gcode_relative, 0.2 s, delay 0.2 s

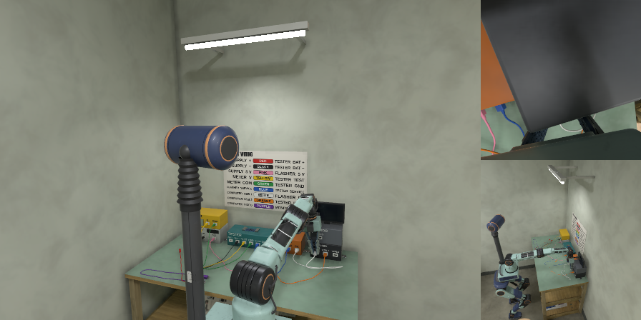R 758 -88 793, 11 -12 -99, 0 -99 12, 15. Base. Camera -753 -282 1510, 92 36 -15, 37 -93 -3

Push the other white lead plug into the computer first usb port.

G91 G1 X0.0 Y0.0 Z0.0 A0.0 B0.0 C0.0 S25.5
M100 (base) -0.3 0.0 0.0
